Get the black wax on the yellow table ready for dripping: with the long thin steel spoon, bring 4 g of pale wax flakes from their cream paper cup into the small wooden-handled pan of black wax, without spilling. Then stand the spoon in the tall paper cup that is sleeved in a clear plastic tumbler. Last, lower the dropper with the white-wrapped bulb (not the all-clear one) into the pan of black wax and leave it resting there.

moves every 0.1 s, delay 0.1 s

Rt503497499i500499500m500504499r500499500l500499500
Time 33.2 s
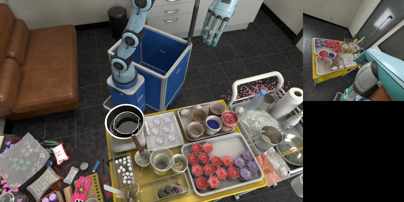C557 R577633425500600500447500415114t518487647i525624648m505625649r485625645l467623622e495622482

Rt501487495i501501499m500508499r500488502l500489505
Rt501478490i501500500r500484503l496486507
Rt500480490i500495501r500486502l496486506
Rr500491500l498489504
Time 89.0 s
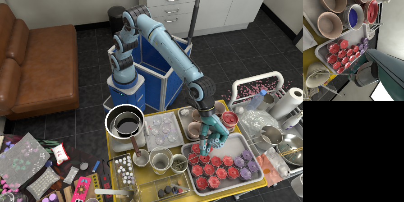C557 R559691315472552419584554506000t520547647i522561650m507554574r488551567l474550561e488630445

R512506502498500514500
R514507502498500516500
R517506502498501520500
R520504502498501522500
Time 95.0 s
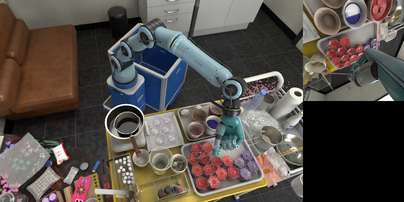C557 R569686313455535418558581503000t521547647i522561650m507554574r488551567l474550561e506642437

R494454521
R482462531500500498500
R472469541500500498500
R463476548500500498500
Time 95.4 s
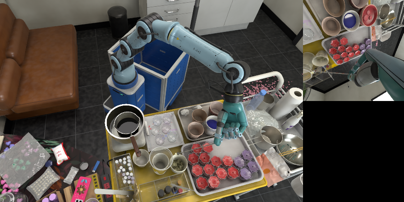C557 R567672321456536417560580503000t521547647i522561650m507554574r488551567l474550561e504638442

R459479552501500497500
R457481553
R457482553501501497500
R456483550501501497500
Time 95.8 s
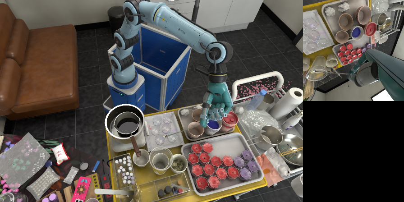C557 R554665337458537417562579503000t521547647i522561650m507554574r488551567l474550561e489625458

R453482545501501495500
R448482534502500493500
R442483522502500491500
R437484509502500489500
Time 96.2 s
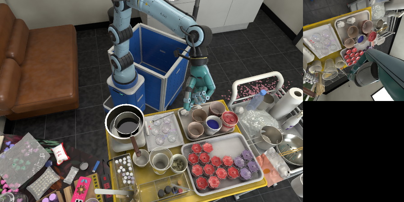C557 R538660351460539417566575503000t521547647i522561650m507554574r488551567l474550561e473618474

R433484501502501487500
R432485497502501482500
R431485496501501478500
R435487498499501473500
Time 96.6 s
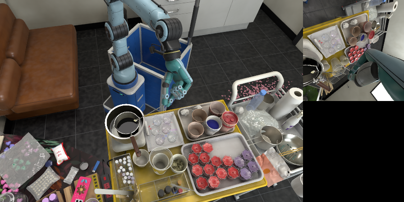C557 R517655351467547418578563505000t521547647i522561650m507554574r488551567l474550561e460615485

R439488500498501470500
R443489502497501467500t502514495
R446488503496502466500
R447487503496502465500
